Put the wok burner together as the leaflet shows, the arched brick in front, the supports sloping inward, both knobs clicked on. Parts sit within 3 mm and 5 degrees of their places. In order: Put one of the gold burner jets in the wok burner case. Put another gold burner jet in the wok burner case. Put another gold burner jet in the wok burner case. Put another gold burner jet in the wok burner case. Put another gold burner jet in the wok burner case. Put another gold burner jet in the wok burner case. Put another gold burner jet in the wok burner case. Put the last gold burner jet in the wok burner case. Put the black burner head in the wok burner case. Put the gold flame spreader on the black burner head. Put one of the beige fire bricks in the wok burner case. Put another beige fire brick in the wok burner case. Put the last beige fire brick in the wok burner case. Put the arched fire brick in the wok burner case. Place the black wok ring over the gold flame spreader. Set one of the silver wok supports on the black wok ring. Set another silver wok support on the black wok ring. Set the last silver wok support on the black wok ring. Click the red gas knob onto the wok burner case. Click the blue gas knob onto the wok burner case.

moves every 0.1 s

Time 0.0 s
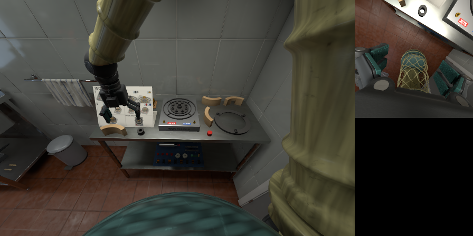C544 R444590346500600500599500516112e529462298

hold
B500500503
B500500512
B500500525
R498500499 B500500538
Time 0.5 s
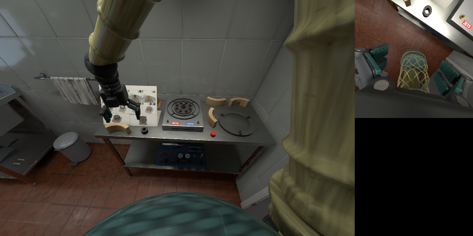C544 R444590346500600500599500516112e529462298

B500500549
B500500558
B500500565
R499500500 B500500571
B500500575
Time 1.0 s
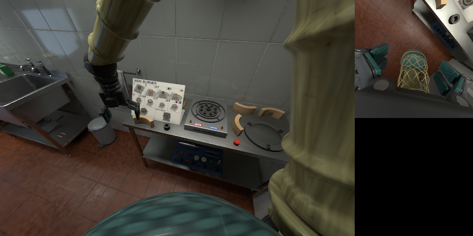C544 R444590346500600500599500516112e531462298

R499500499 B500500577
B500500577
B500500574
B500500569
B500500563
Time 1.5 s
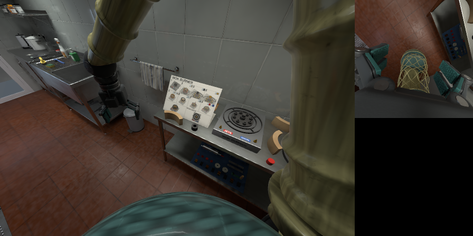C544 R444590345500600500599500516112e531462298

B500500554
R501500500 B500500545
B500500534
B500500521
R501500500 B501500508
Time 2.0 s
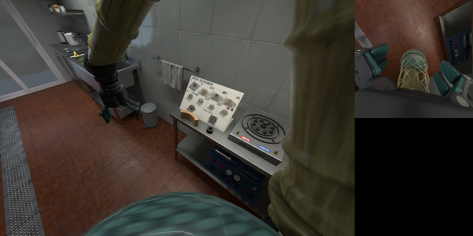C544 R444590346500600500599500516112e529462298

R502500501 B505500501
B513500500
B523500500
R499501502 B533500499
B541500499
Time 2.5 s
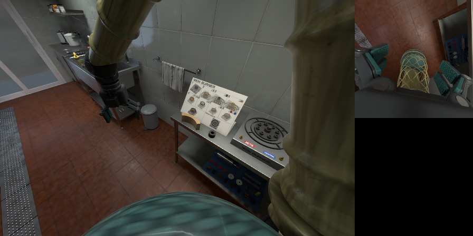C543 R444590346500600501599500516112e530462296

B549500500
B555500500
B561500500
B565500500
B567500500
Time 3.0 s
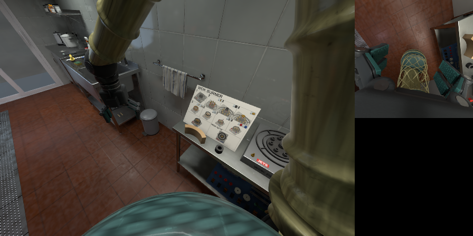C544 R444590346500600500599500516112e530461295

B569500500
B569500501
B566500501
B563500500
B558500500
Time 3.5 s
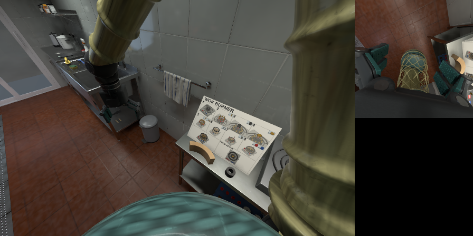C544 R444590346500600500599500516112e530461295

B552500500
B545500500
B536500500
B527500500
B518500500
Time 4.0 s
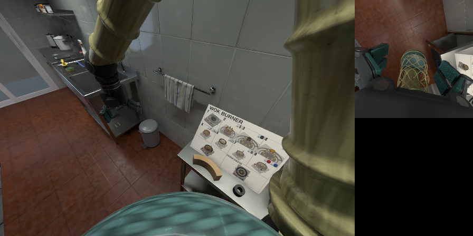C544 R444590346500600500599500516112e529461297

hold
B502500496
B500500488
B499500477
B499500468
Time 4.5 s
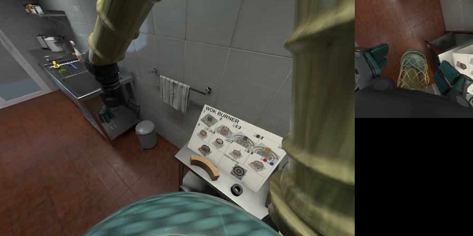C544 R444590346500600500599500516112e528461298

R501500500 B499500459
R501499500 B500500450
B500500442
R501500501 B500500435
B500500431
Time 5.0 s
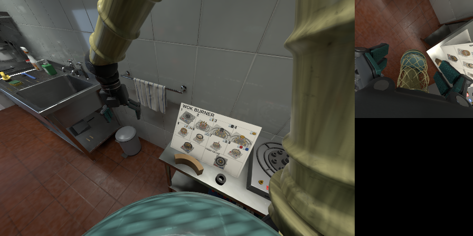C544 R445590346500600500599500516112e527461299

B500500425
B500500421
B500500419
R501500500 B500500419
B500500420
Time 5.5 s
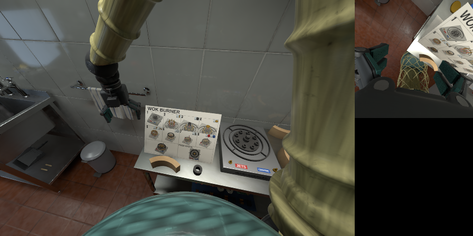C544 R445590346500600500599500516112e527462299

B500500421
B500500423
B500500429
B500500434
R499500499 B500500440
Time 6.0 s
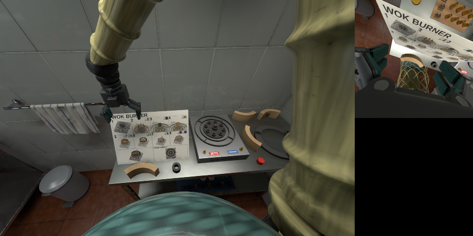C544 R445590346500600500599500516112e528462299

B500500446
B500500455
R499500500 B500500463
R498500500 B500500473
R498500499 B500500483
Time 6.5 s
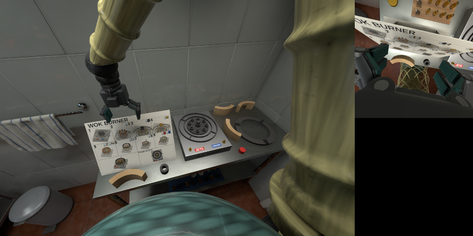C544 R445590346500600500599500516112e529462299

R498500499 B500500493
hold
hold
hold
hold
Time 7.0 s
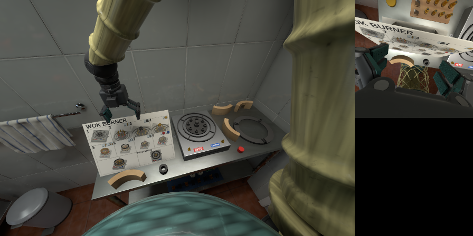C544 R444590346500600500599500516112e529462298

R504495504500500500460
R510491511500500500460
R521495522500499500460
R531503533500498500460
R537509541500497500460
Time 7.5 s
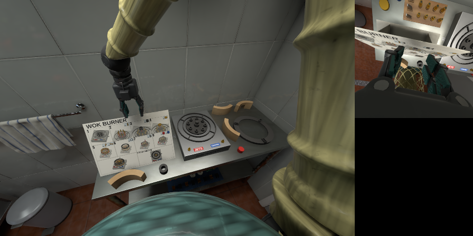C543 R455589357500600500598500518044e536462302

R541510546500496500466e530511528
R543510547500496500500e532513528
R543511546500496500500e530514526
R543513546501496500500e529515525
R542513546501497499500e527516524
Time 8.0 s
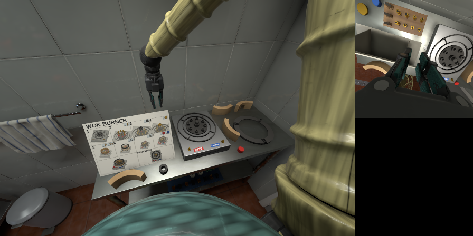C544 R478596382499600500597501526022e553469317

R540515543501498499500e523516522
R534517538501498500500
R521516531
R508515525
R489518514500500499500
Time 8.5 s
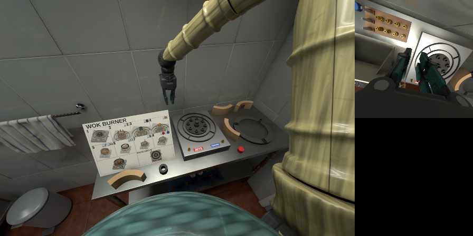C544 R490605400499600500596501528022e561478328

R475523504
R466534496
R464544492e463519517
R470551492e465523519
R478554493e469525518
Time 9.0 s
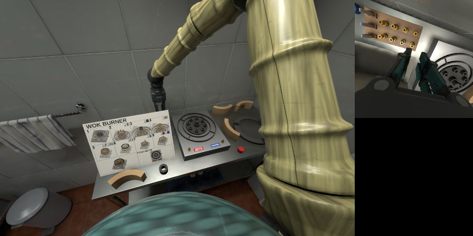C544 R474627398501600499596500528022e544488338

R486547495e477522515
R492538497e483519513
R496526499e489513509
R499518499e494509506
R500511499
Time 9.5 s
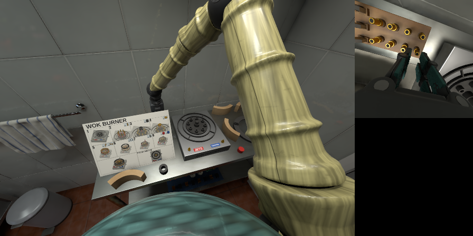C544 R471643397500600500596500528022e535498344

R500506499
hold
R500501500
hold
hold
hold
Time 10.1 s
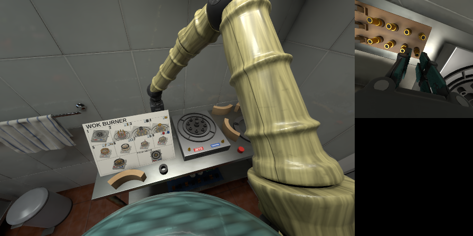C544 R471644397500600500596500528022e534498345

R502502502
R504505504
R505507505
R503507504
R501511502
